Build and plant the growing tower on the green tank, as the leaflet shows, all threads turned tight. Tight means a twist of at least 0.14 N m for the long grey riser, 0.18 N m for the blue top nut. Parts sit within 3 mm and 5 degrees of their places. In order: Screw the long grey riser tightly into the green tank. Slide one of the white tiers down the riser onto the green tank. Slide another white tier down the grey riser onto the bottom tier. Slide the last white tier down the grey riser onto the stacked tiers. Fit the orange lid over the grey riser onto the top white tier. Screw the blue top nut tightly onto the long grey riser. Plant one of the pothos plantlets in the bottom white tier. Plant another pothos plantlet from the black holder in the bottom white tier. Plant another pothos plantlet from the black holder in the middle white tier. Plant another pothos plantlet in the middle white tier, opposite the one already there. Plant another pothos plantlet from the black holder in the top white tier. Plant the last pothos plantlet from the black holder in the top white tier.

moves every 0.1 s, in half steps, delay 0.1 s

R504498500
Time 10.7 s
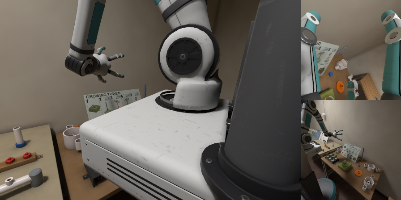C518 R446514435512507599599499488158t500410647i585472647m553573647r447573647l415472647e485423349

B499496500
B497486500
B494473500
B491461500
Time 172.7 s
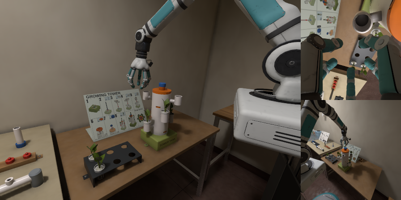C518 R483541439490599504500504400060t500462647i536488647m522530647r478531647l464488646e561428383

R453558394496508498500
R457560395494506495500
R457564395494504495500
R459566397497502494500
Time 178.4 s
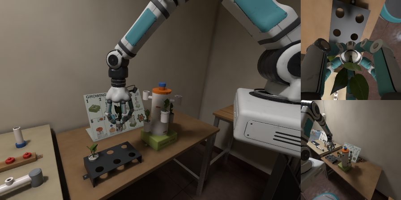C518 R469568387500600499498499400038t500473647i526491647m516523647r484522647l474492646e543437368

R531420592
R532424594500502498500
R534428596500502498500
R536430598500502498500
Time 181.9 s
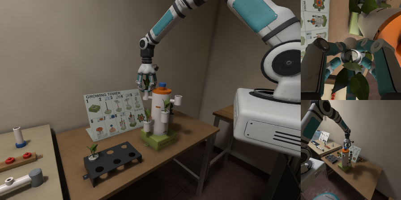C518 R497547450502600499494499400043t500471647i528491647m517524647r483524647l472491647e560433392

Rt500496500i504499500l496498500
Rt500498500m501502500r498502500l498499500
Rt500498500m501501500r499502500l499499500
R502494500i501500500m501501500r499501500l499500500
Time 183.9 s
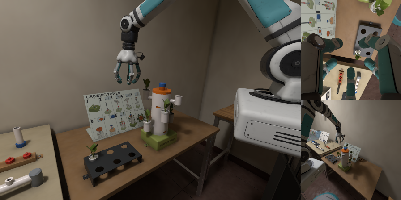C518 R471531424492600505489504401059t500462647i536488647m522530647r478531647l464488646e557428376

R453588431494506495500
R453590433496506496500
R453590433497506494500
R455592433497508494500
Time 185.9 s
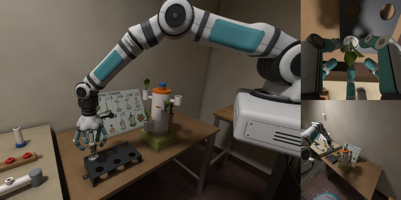C518 R439600381500600500479500402059t500462647i536488647m522530647r478531647l464488646e519473367

R502560500i496501500
R502542500t500501499i497501499r501498499l502501499
R504524500t500505499i493502498m495494498r504494498l506502498
R504514500t500503500i497501500m498498500r502498500l502501500
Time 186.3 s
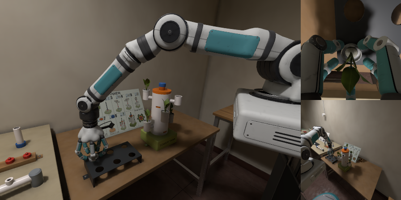C518 R439612381500600500479500402052t500466646i532489646m520528646r480527646l467489646e517483368

R502510500t500506501i495502501m497496500r503496501l504501501
R502506500t500507501i494502501m497495501r504495501l506502501
Rt500504500i496501500m498497500r502497500l509503500
R502502500t500500499i499500500m497496500r500500499l504501500
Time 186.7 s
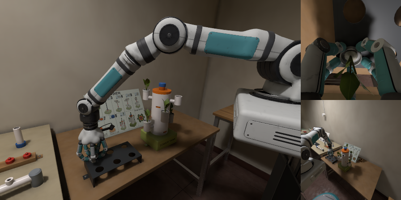C518 R439614381500600500479500402041t500472647i527491647m517523647r483523647l472491646e516485368

Rt500503498i496501498m498497498r503496498l501500499
Rt500507498i491503497m495493497r505492497l505502497
Rt500511497i487505495m493490495r508489495l510504495
Rt500510496i487505495m492490495r508489495l511504495
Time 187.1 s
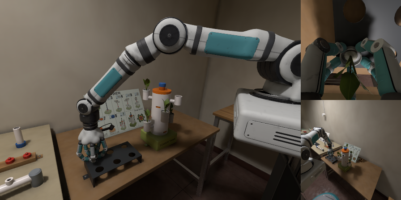C518 R439614381500600500479500402040t500472646i527491646m516522646r484523646l473491646e516485368

R502496500
R502488500i488503494
R502470500
R502454500
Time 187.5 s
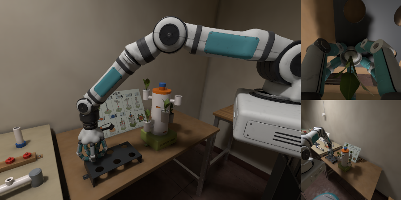C518 R439613381500600500479500402039t500473646i526492646m516522646r484523647l474491646e516485368

R504442500
R506440503
R523444510500504500500
R542448521500514500500
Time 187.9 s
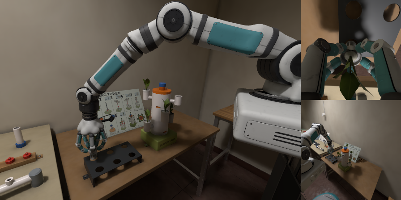C518 R440601382499600500478500402039t500473646i526492646m515522646r484523647l474491646e519476368

R563436533500538500500
R578420538500562500500
R584410539500578500500
R583406535498584500500
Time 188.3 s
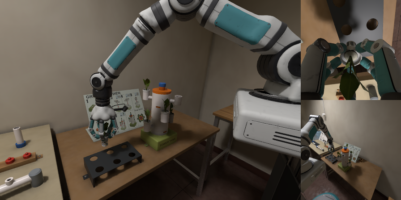C518 R454587389499600501447500415039t500473646i526492646m515522646r484523647l474491646e527458370

R581404535498586500500
R581404535500588498500
R581404535500586498500i488502495m494489494l511504495
R581404535498584500500
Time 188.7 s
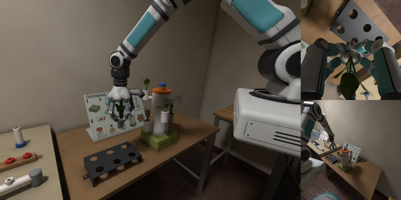C518 R471567396499600501407499464039t500473646i526492646m516522646r484523647l474491646e542438372

R583404537498584500500
R585406537498584500500
R586412539500584500500
R590416542500582500500
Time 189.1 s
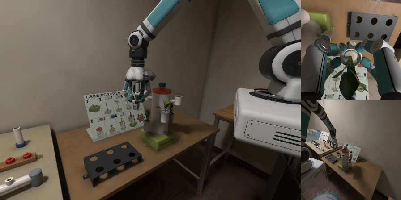C518 R486549403498600501402498518038t500473647i526492646m516522646r484522647l474491646e562423370

R594424544498582500500
R600430547498584500500
R603442551498584500500
R607452556498584500500
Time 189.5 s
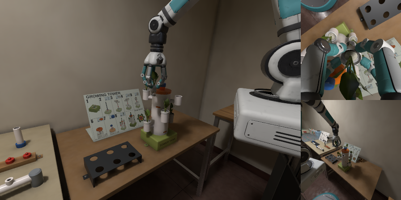C518 R506532412498600501431497572038t500473647i526492646m516522646r484522647l474491646e581415366

R610468560498584500500
R610482562498580500500
R602500559498562498500
R591512552500542498500
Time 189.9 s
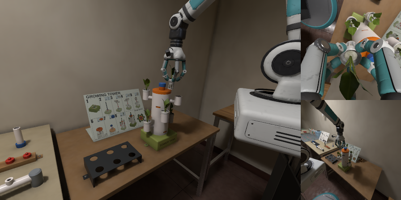C518 R532525426497600501492499600038t500473647i526492646m516522646r484522647l474491646e594412361

R560522537500522498500m493490495r507488494
R530528521
R509534509
R500534504
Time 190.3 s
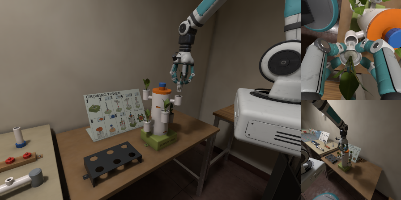C518 R543531432498600500506500600038t500473647i526492646m516522646r484522646l474491646e595412363

R500522500
hold
R502498500
hold
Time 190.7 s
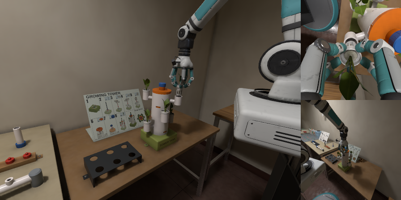C518 R543535432498600501505500600038t500473647i526492646m516522646r484522646l474491646e593413365

hold
hold
hold
R500500500
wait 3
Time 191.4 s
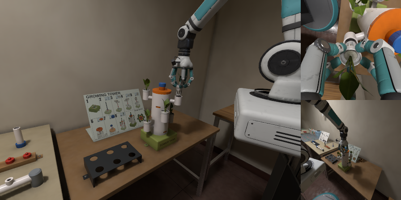C518 R542535432498600501505499600038t500473647i526492646m516522646r484522646l474491646e593413365

R502504498
R502510498
R502516498
R502522500
R502532500
